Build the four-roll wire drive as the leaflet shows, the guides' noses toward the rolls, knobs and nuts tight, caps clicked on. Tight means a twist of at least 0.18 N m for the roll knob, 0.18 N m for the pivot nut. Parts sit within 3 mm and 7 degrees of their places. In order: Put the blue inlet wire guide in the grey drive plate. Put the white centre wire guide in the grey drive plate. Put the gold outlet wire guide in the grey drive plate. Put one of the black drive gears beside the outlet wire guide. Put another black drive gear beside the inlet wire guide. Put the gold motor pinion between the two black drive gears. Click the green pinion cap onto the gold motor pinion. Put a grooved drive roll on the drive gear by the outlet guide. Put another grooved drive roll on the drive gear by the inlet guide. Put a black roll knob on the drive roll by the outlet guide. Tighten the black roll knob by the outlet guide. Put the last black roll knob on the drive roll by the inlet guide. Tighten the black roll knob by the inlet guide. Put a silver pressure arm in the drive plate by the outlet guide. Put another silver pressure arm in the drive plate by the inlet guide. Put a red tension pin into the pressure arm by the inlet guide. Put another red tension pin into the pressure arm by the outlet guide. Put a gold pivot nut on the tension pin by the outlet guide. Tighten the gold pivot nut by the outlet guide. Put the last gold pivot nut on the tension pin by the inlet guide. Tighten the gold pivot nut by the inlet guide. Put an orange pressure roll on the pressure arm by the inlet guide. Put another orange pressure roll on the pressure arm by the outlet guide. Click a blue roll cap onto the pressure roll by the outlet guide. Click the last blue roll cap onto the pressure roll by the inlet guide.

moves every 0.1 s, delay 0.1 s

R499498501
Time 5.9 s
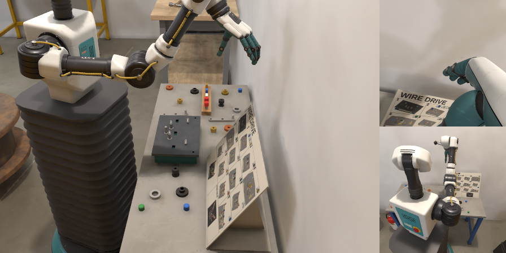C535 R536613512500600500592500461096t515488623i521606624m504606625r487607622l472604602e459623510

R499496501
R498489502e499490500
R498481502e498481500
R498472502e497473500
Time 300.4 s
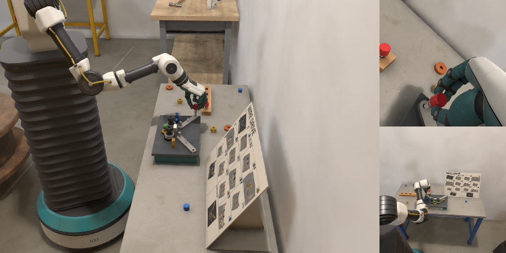C535 R504696572499600500600500507013t515533624i524563626m505560625r490542556l478541551e402662562

R498504501
R498504501
R498504501
R499504501
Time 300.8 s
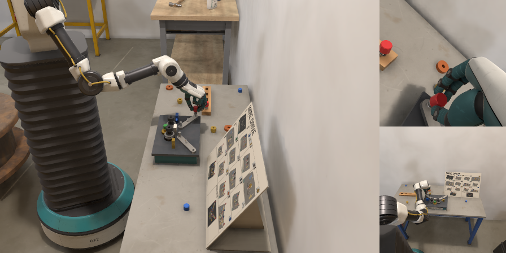C535 R504699572500600500600500507013t515533624i524563626m505560625r490542556l478541551e401662562

R499504500t501516494i499489496m501493497
R499504500
R499503500
hold
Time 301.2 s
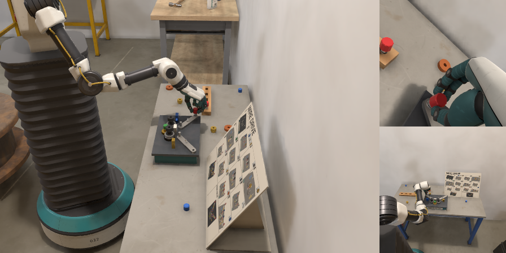C535 R504701572500600500600500507013t515533624i525562625m507560625r490542556l478541551e401662563

hold
Rt501513496i498493498m499495498
Rt500505499i499498499m500498499
Rt500499500i500501500m500501500
Rt500497500i500503500m501503500
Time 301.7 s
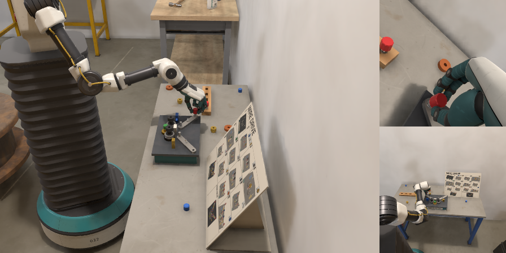C535 R504701572500600500600500507014t515532624i524562625m506560625r490542556l478541551e401662563

Rt500495500i500505500m500505500
Rt500494500i500506500m500508500r500500503l500499502
Rt500496500i500503500m500506500r500499504l500498505
Rm500503500r500500505l500499504
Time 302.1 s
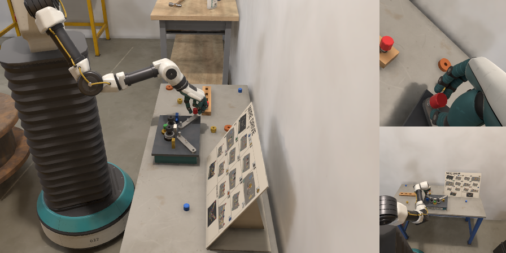C535 R504701572500600500600500507025t515527624i524568625m507566625r490542557l478541552e401662563

Ri499499500r500500504
Rr500500503l501500502
R499495501
R499484501r500500502l500500502
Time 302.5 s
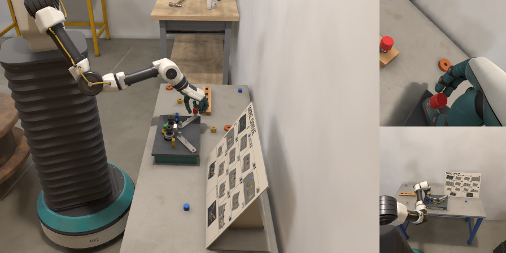C535 R504701572500600500600500507028t515525624i524568625m507569625r490542562l478540556e401662563

R500472503l500500502
R506467516
R511472532r500499501
R517486547500499500500
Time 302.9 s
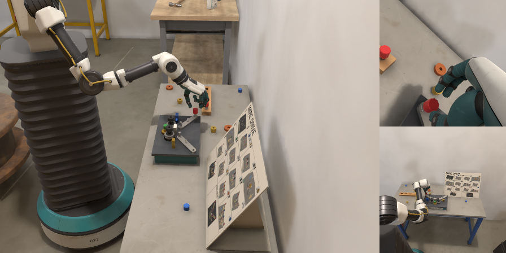C535 R505695572500600500600500507028t515525624i524568625m507569625r490542564l478540559e403661563

R521501554r500499501l501499501
R521509555r500499501
R519511550
R513513536
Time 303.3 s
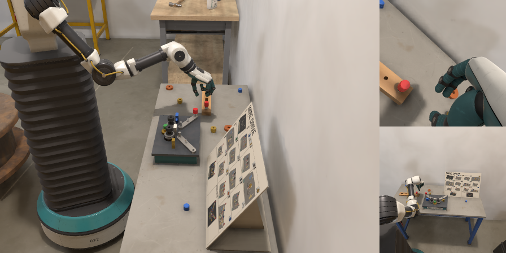C535 R513692593499600500600501508028t515525624i523568625m507569625r490540566l479539560e411659583

R507515522
R502510510
hold
hold
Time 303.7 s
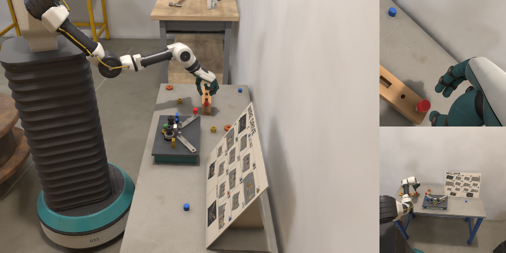C535 R517697604499600500600501508028t515525624i523568625m507569625r490540566l479539560e414656592

hold
R499507501
R500515500
R500523500
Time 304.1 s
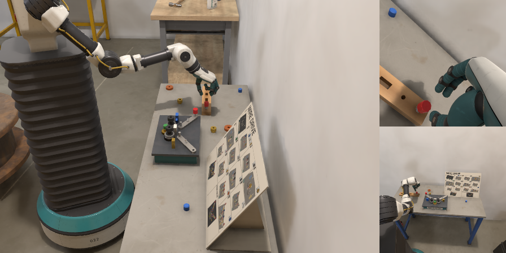C535 R518699604500600500600500508028t515525624i523568625m507569625r490540566l479539560e414656592

R500524500
R499522500
R499517500
R498509501499500499500
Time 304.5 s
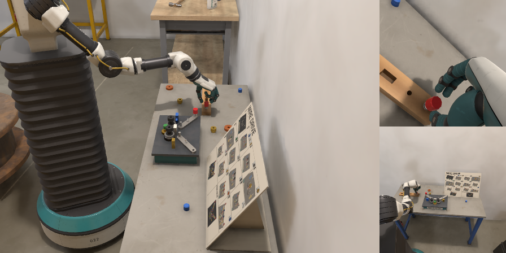C535 R518708604500600500600500508028t515525624i523568625m507569625r490540566l479539560e415656593

hold
hold
R499498500
hold
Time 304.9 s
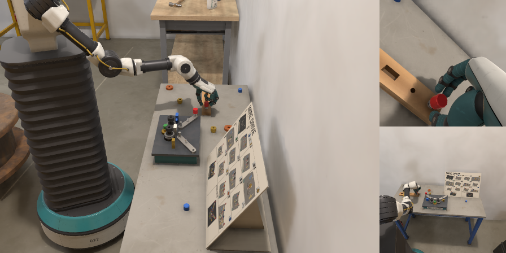C535 R518711604500600500600500508028t515525624i523568625m507569625r490540566l479539560e414656593

Rt500504500i500496500m500496500
hold
Rt500504500i500496500m500496500
Rt500503500i500496500m500496500
Rt500503500i500496500m500496500
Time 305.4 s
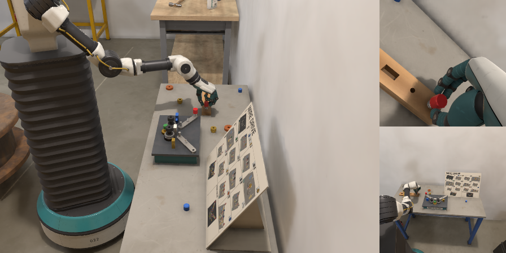C535 R518711604500600500600500508020t515529624i524564625m507564625r490540566l479539560e414656593

Rt500503500i500495500m500496500
Rt500499500i500501500m500495500
Rt501504499i500498499m499499499
Rt501512497i499495498m499497498r500500498l500501498
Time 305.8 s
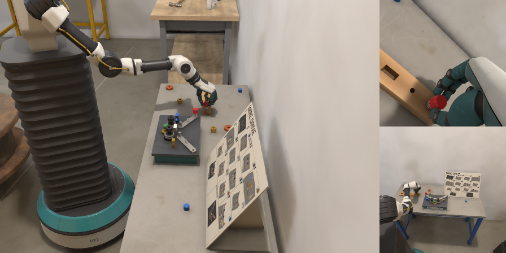C535 R518711604500600500600500508017t515529624i524562626m507560626r490540566l479539560e414656593

Rt501515496i499494498m499497498r500500497l501500497
R499491500t501512496i499493498m500496498r500500497l501500497
R499478500501500500500t502512497i499492498m500495498r500500497l501500497
R499462497r500500497
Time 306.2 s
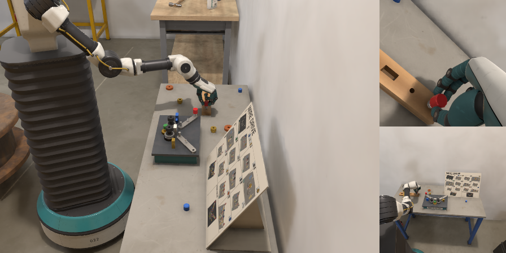C535 R518710604500600500600500508014t515532624i524562625m506560625r490540563l479539557e414656593

R497449491r500500497l500500498
R494450478t501514496i498491497m500494498r500500497l500500498
R491462461t502515495i498490497l500500498
R489478447t502517494m500493497r500501497l500501498
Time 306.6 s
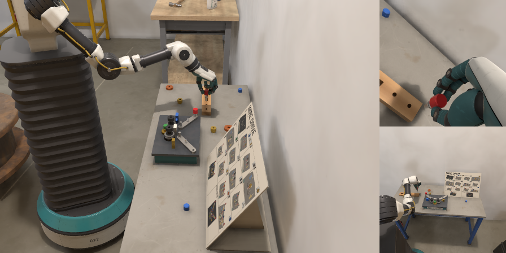C535 R517692598501600500600499508014t515532624i524561625m506560625r490540559l479539554e414657589

R489489440
R488496438i498489496l500501499
R488498439r499501499l500501499
R488498440
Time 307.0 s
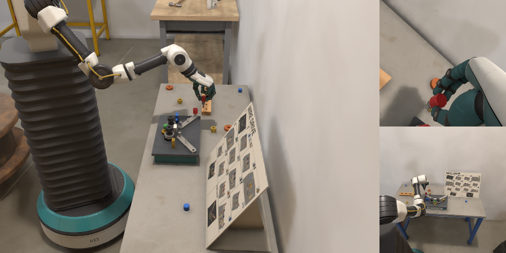C535 R513689577500600500600500508013t515532624i525561626m506560625r490541557l479540552e411658569

R488498439
R487498439r500502499l500501499
R487498439
R488498439
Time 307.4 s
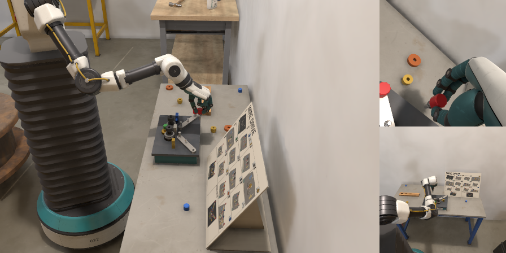C535 R508689549500600500600500508013t515532624i525561625m506560625r490542556l478542551e405653546

R488498439
R488499441
R489500445
R491504455
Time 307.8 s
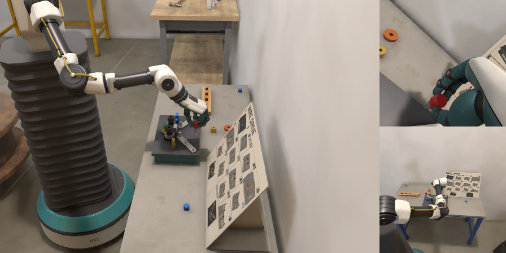C535 R503689525500600501600500508013t515532624i525561625m506560625r490543556l478542551e399642528

R493508468
R495508482
R497504493
hold
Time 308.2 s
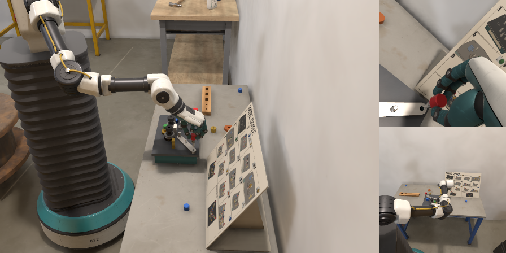C535 R501692513500600501600500508013t515532624i525561625m506560625r490543556l478542551e398636523

hold
R499499501
R499501501
R499503502
R498504502
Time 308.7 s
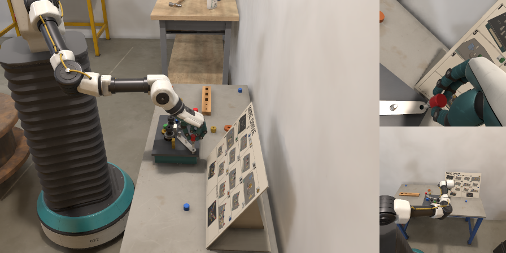C535 R501693513500600500600500508013t515532624i525561625m506560625r490543556l478542551e398637523

R498504502
R498504501
R499504502
R499504502
